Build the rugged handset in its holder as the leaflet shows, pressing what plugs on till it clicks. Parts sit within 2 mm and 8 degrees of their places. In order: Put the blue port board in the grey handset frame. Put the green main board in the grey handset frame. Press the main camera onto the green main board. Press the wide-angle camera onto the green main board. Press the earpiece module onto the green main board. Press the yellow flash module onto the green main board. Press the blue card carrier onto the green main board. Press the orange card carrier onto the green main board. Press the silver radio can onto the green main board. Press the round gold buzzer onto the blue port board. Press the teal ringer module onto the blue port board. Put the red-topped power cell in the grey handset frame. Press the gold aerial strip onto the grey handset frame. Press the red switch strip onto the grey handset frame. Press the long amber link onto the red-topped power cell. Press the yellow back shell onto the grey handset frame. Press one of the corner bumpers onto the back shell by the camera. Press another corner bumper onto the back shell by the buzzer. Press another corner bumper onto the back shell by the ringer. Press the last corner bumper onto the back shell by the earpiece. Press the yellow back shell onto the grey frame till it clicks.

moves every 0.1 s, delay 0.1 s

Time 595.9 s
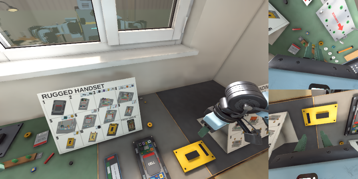C541 R579600296500600500408500461048e643545253 L388598263500600500442500419011e360546191 E497541

L543468524499489500500
L552484530499489499500
L556495532500489499500
L557500532500489499500
L557500531500489499500e516483574
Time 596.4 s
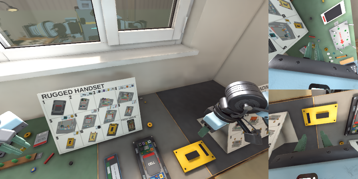C541 R579600296500600500408500461048e643544253 L413586277499600500460499408011e358540220 E497541

L556500531500489499500e524482571
L556500530501489499500e530486566
L558501527501489499500e537488563
L559500524500489500500
L561500518500489500500
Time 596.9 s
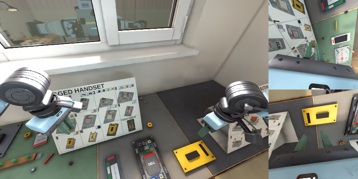C541 R579600296500600500408500461048e643544253 L444586293500600500479500402011e371531258 E497541

L563500512501489499500
L564500505501489499500e551492541
L564500499500489499500e555492536
L564500496500489499500e558494531
L564500496500489499500e560495526
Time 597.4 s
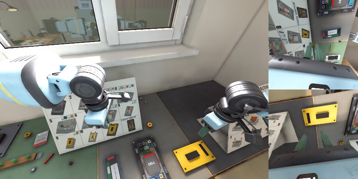C541 R579600296500600500408500461048e643545253 L478586297500600500500500400011e399527283 E497541

L564501496500489500500e562495521
L563503496500489500500e562499516
L558514496500489499500e557505511
L550529496500489499500
L532545498500490499500
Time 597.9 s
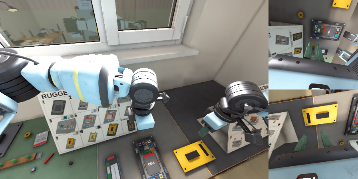C541 R579600296500600500408500461048e643544253 L511590295500600500521500402011e432526294 E497541

L515554499501492499500
L503552500501495499500
L500544500e504523501
L499533500e503516500
L500524500e503512500
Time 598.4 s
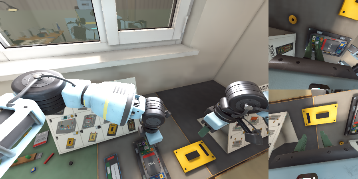C541 R579600296500600500408500461048e643544253 L517615295500600500531500405011e443540296 E497541

L500512500
hold
L499500500
hold
hold
hold
